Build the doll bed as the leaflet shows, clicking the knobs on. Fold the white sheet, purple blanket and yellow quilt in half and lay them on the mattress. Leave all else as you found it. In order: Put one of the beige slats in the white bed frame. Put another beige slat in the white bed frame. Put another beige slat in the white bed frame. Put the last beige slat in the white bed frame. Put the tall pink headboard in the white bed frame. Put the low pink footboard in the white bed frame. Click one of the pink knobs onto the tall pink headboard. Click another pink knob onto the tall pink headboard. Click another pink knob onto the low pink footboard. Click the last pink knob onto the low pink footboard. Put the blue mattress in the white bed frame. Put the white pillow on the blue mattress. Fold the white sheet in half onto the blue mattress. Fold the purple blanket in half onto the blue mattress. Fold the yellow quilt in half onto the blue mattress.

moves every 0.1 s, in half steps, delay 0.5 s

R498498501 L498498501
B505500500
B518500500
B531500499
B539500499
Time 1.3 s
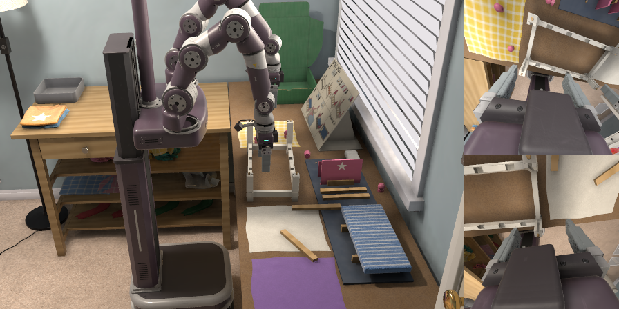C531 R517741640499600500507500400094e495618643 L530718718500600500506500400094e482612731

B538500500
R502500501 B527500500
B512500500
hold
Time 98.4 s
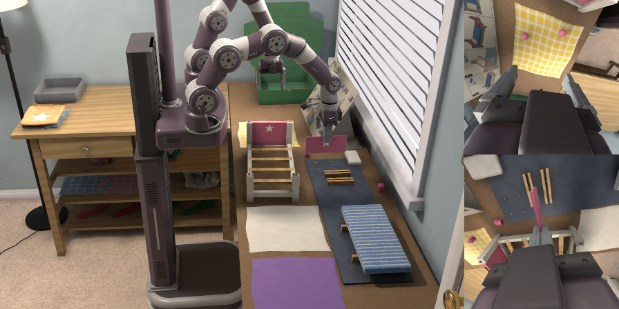C531 R576737670501600500501500400005e525636661 L534728773500600500400500493094e498612758

R432494459500502500500
R432492459500502500500
R432492459499502502500
R430494458499504502500
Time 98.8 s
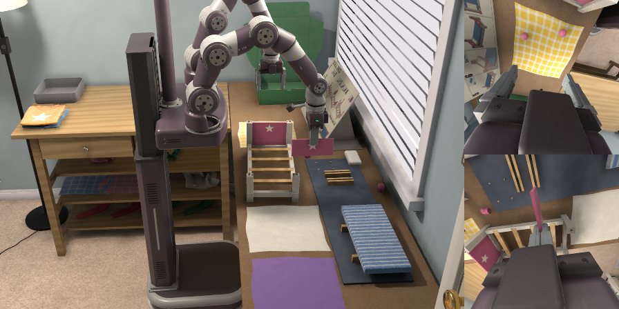C531 R562735662500600500500500400005e516628656 L534728773500600500400500493094e498612759

R430496460
R431500465
R432504467
R443512474e485494488
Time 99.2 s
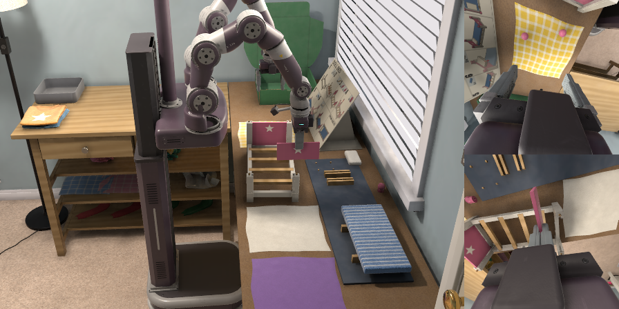C531 R548734653501600501498501400005e507622652 L534728773500600500400500493094e498612759

R459516483e506496491 Le502498501
R477518492e516502494
R493518496e518508496
R496510499e515504498 Le498500499
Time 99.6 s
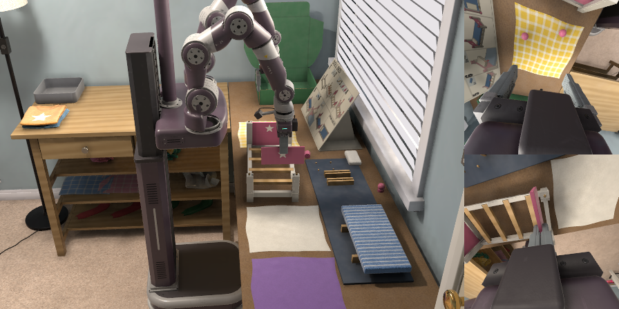C531 R533734645501600501496501400005e498618647 L534728773500600500400500493094e498612759

hold
R498498499
hold
hold
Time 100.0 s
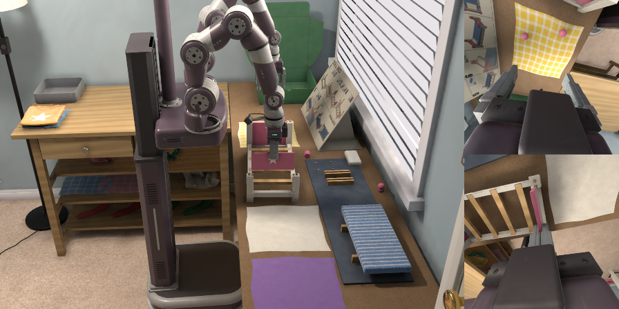C531 R526738642500600501496501400005e497617645 L534728773500600500400500493094e498612759

R498500499
R499502502
R499504502
R498504499
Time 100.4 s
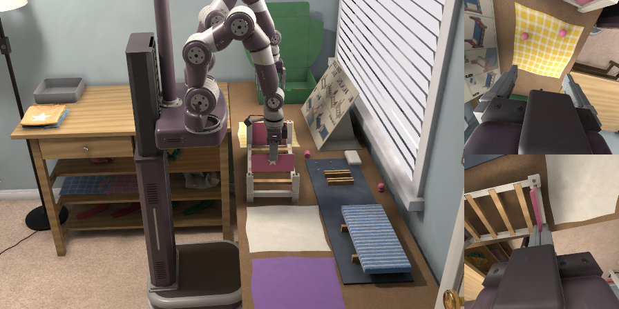C531 R526739642500600501496501400005e499617645 L534728773500600500400500493094e498612759

R498504499
R498504499
R498504499
R498504499
R498504499
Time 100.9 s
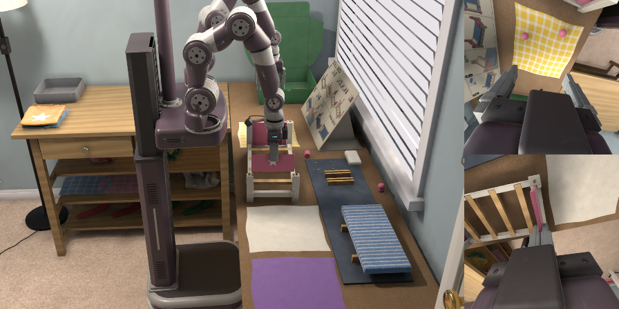C531 R526739643500600501496501400005e500618645 L534728773500600500400500493094e498612759

R498504499
R498504499
R498504499
R498504499
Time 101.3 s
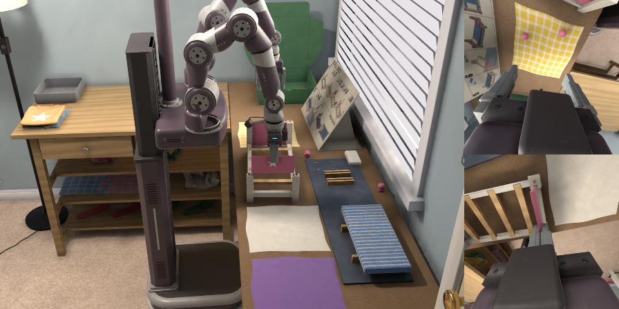C531 R526741642500600501496501400005e501619645 L534728773500600500400500493094e498612759

R496504499
R496504499
R498504499
R498504499
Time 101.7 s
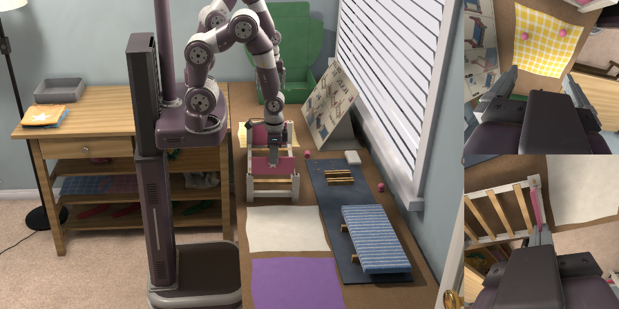C531 R526742642500600501496501400005e502620645 L534728773500600500400500493094e498612759

R498504499
R498504499
R498504499
hold
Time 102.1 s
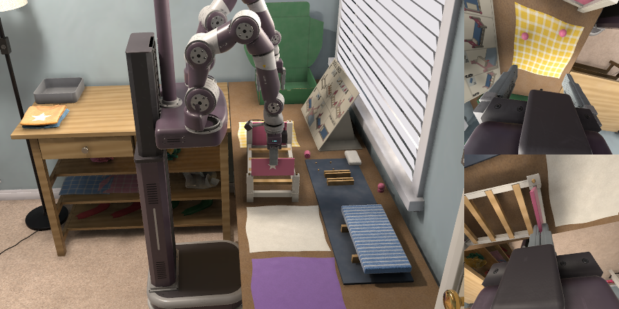C531 R526743642500600501496501400005e503620645 L534728773500600500400500493094e498612759

hold
hold
R496502501
R496506501
